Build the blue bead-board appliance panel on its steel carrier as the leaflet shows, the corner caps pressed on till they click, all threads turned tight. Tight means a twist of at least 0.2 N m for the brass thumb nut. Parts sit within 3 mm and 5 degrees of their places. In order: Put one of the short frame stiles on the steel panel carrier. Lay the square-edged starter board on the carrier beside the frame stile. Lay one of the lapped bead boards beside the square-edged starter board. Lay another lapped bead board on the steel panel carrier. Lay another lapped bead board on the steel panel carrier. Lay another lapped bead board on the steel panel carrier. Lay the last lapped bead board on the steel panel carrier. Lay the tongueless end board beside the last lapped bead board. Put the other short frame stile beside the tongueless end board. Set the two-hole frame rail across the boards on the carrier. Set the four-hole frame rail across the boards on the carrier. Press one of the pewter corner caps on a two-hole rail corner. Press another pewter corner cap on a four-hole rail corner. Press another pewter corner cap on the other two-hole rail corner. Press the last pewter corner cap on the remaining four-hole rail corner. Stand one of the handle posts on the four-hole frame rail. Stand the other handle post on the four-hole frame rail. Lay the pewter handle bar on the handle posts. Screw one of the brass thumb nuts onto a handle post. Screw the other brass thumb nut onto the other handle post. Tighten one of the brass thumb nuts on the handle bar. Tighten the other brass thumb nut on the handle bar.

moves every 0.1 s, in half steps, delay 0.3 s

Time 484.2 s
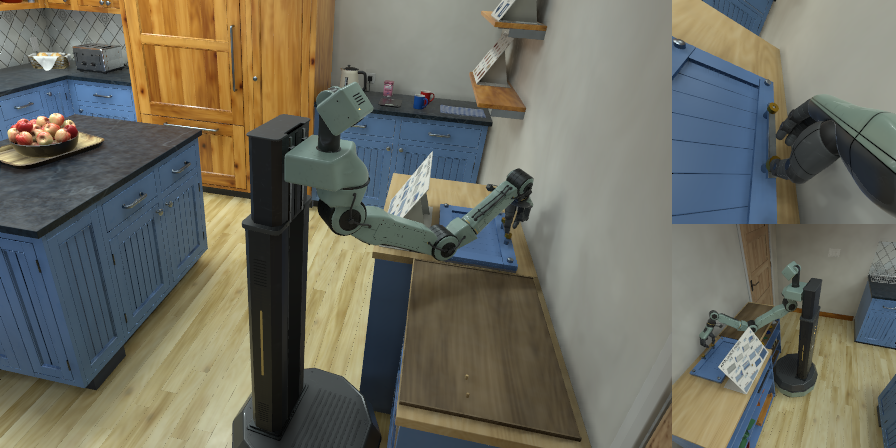C528 R681701633501600500559500580035t519529649i531583650m509583650r487548579e601692579

R502500499
hold
R499502498e497496499
Re492490497
Re490486497
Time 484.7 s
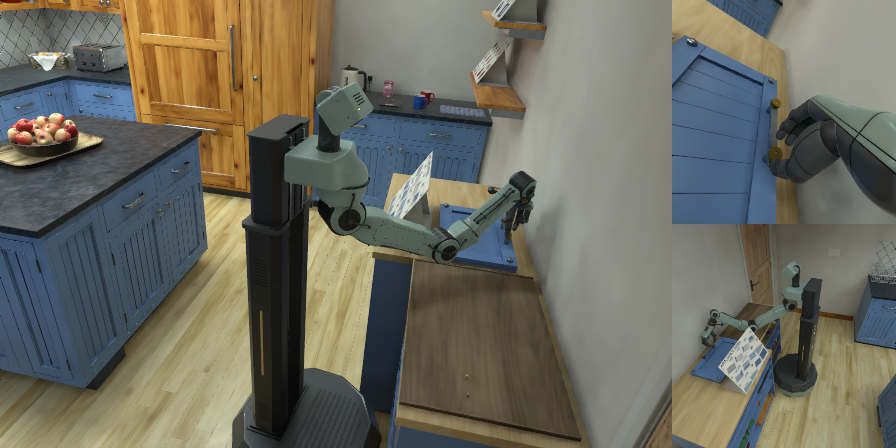C528 R681701630500600500557500582035t519529649i531583650m509583650r487548579e602692577

R500500500e490486497
Re490486497
Re492486497
Re493488499
R498498501
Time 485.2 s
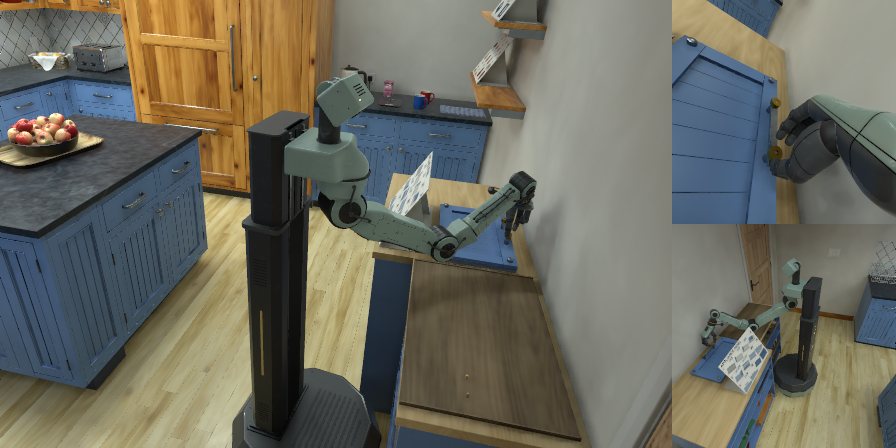C528 R681701630500600500557500582035t519529649i531583650m509583650r487548579e600690577

R500498500
hold
hold
hold
R497512499500510500500t500501500i499499500m500499500
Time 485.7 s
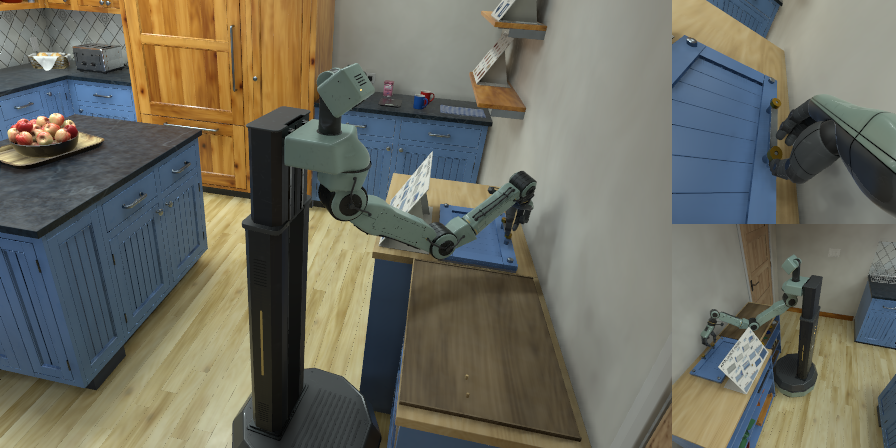C528 R681701630500600500557500582035t519529649i531583650m509583650r487548579e599687576

R497526499500520500500t500504500i499498500
R498520501500516500500t500501500i500499500
hold
R500500500t500499500
hold
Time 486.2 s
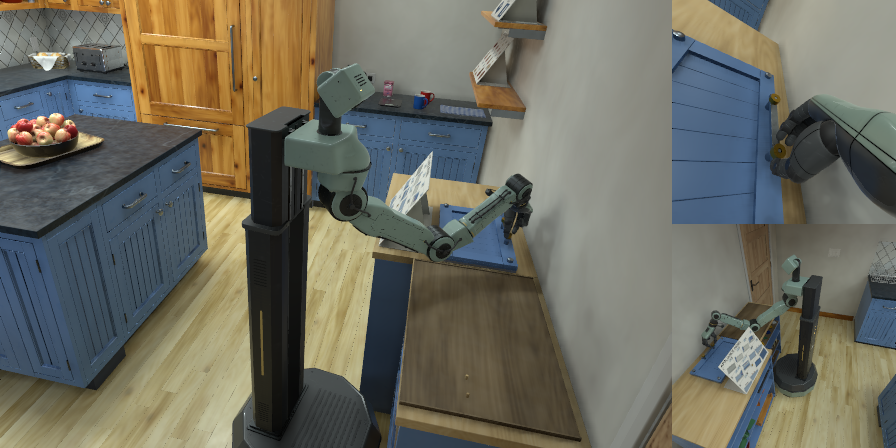C528 R680705630499600500564500577032t519531649i530581650m509582650r487548579e597690576

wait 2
R498504501t500503500i500496500m500497500
R499506498t500505500i500494500m500495500
R499504498
Rt500504500i500494500m500495500
Rt500504500i500494500m500495500
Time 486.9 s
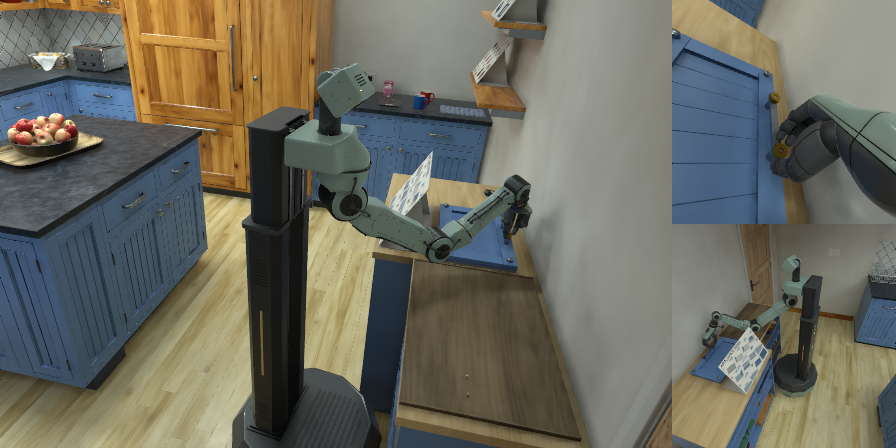C528 R680705630500600500565500576030t519532649i531580650m509581650r487548579e596691577

Ri500494500m500495500
R500502500t500500499i499498499m500499500
Rt501513496i498493497m499495497r500501499
Rt503526491i497487495m499489494r500500497
R499500498497502499500t504534487i497483494m499485493r500500496
R500500500497514499500
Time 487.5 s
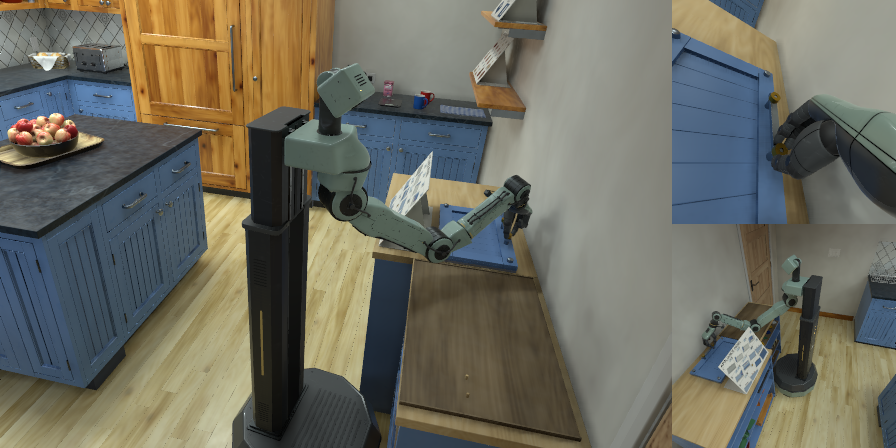C528 R680705630500600500565500576019t519535649i531573651m509575650r487548579e596692576

R500500500500530500500i497482493m499485493r500500497
R502500499500536500500r500500497
R502500499500538500500t506532487r500500497
R502500499500538500500r500501497
R502500499498538501500r500501497
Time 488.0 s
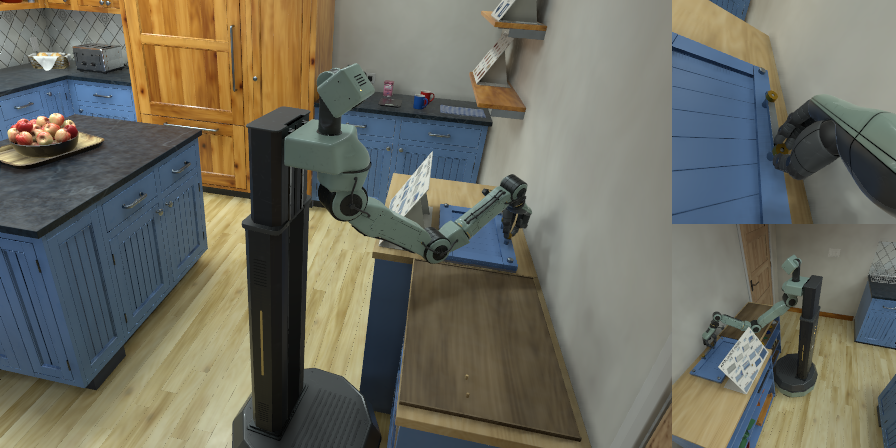C528 R680706630500600500573500568015t518538648i531572650m508574649r487548575e594693578

R502500499498536501500
R502500499499536498500i497483494r500501497
R501500497499538498500
R501500497498538501500
R502500499498538501500t508532487r500502499
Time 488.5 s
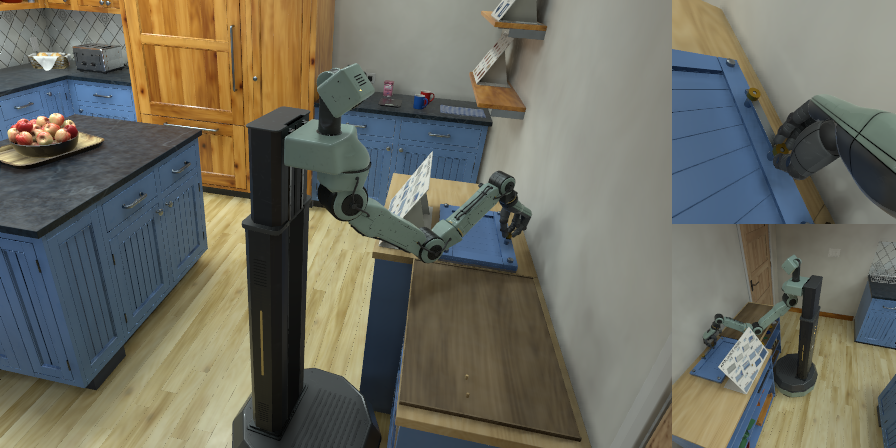C528 R680706631500600500593500536015t517538648i531571650m508573649r487549570e590696583

R501500497498538501500
R501500497500538500500
R501500497500538500500
R501498497498536501500t510533487
R501498497498536501500
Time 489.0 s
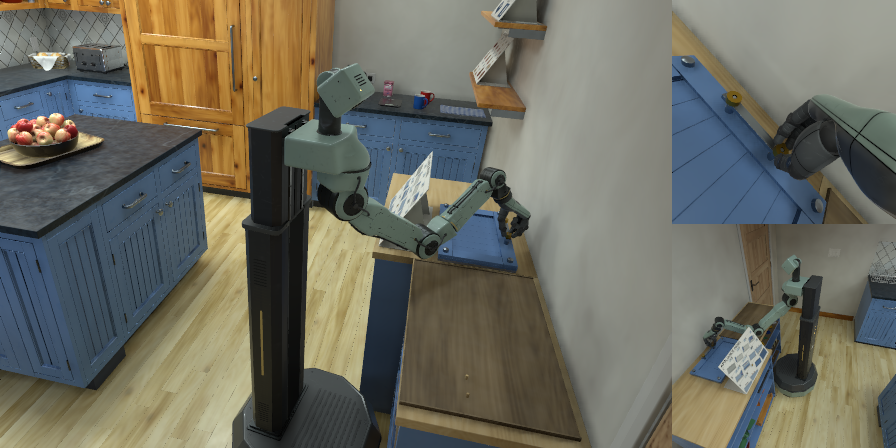C528 R680706631500600500600500504014t516539648i532571650m508574649r487552568e588695588

R501498497499538498500
R500498496500538500500
R500498496498538501500t511533487
R500498496498538501500
R500498496500538500500
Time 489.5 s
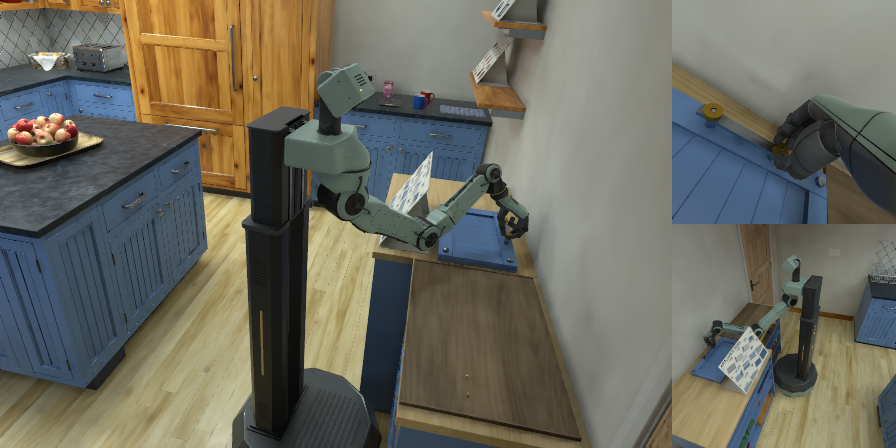C528 R680706631500600500595500469014t516539648i532571650m508573649r487552568e588690593

R500498496500536500500
R499498496498524501500
Rt514533486i495484493
hold
hold
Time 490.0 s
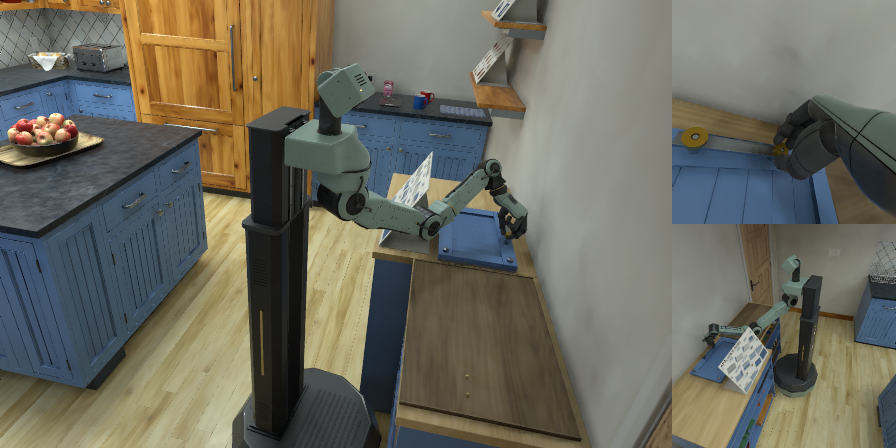C528 R681706631500600500579500439014t515539648i532570650m508574649r487552568e590682599

R498496494t508517495i498491497m500492497
Rt499500500i501499500m500499500
R498494494t500499500i501500500m500501500
hold
R497494499t500501500i499500500m500502500
R500494500t500500499i499500499
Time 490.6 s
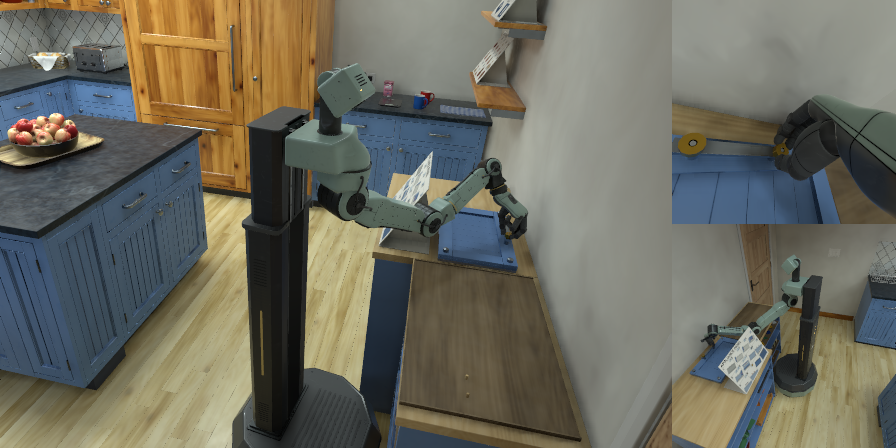C528 R681705631500600500577499436016t515538648i532571650m508574649r487552568e590681599

R500480500500492500500t501496499i499504499m500505500r500500501
R499464496500482500500t503492500i500512499m500509500r500498505
R496458489500474500500t504490501i499514500m500512500r500497508
R496460484500468500500t503490501i499513500m500512500r500497508
R496466480501464502500t502490501i499511501m500512501r500499506
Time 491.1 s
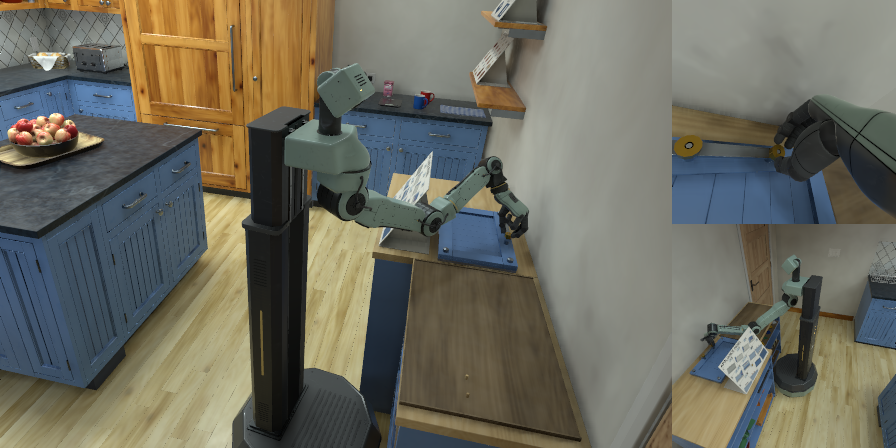C528 R681703630500600500578499437021t514535647i532573650m508577649r487552568e590680599

R496472478501464502500t501489500i500510500m500511500r500500504
R496476478500466500500t501490500i500509500m500509500r500500503
R496474478500466500500m500505500
R496476480501464502500m500501500
R498476479501464502500
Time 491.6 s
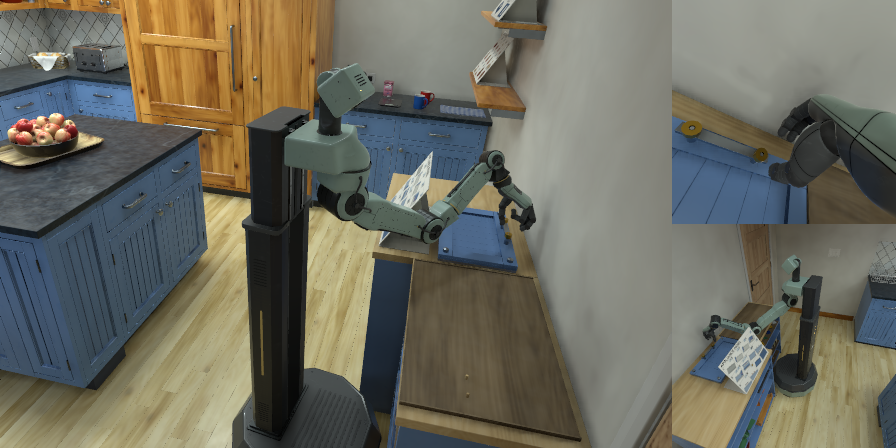C528 R679693626500600500593500464055t519520649i531593650m508595650r487549578e591685594

R496476480500466500500
R496474478500466500500
R496474478500466500500
R496474478501466502500
R495472476501466502500
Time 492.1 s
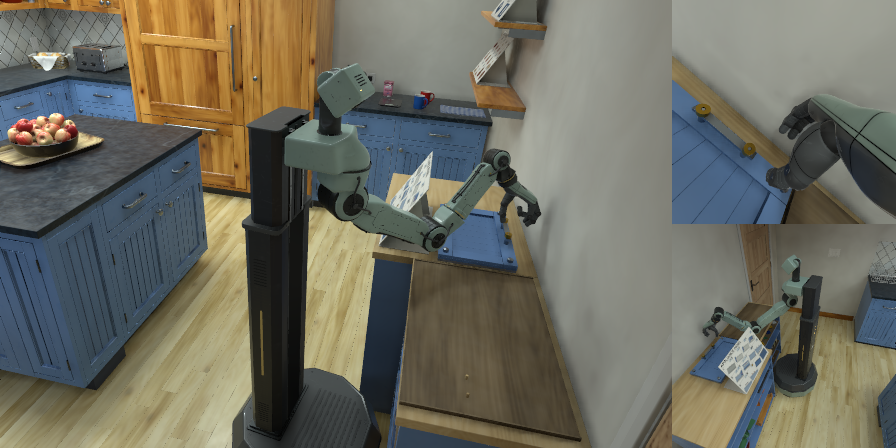C528 R678686620500600499600500497066t519513648i531598650m508599650r487549580e593688587

R496470474501466502500
R496468474501468502500
R495472476501474502500
R497484486502484499500
hold
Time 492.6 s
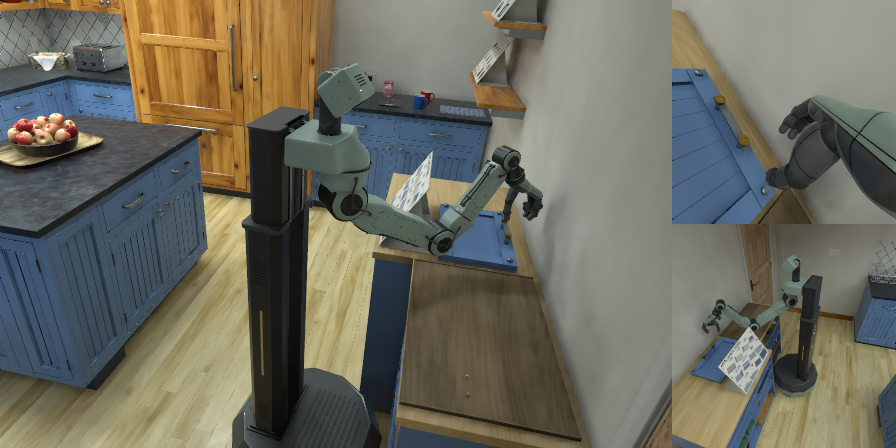C528 R677678614500600499595500530066t519513648i531598650m508599650r487549580e598686579

R500500500
hold
hold
hold
hold
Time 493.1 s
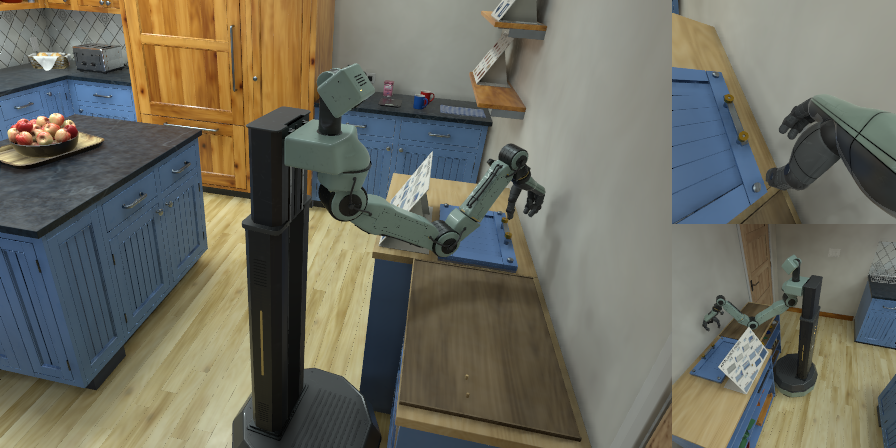C528 R676674611501600500590499543066t519513648i531598650m508599650r487549580e601685575

hold
hold
hold
hold
hold
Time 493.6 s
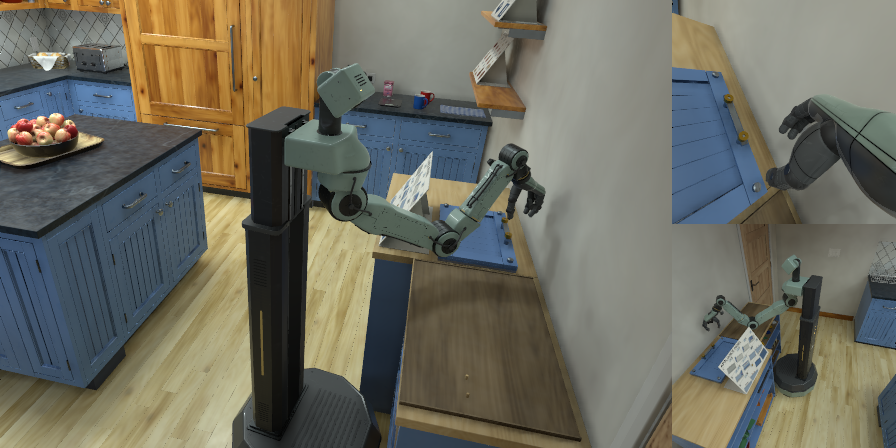C528 R676674611500600500591500542066t519513648i531598650m508599650r487549580e601685575

hold
hold
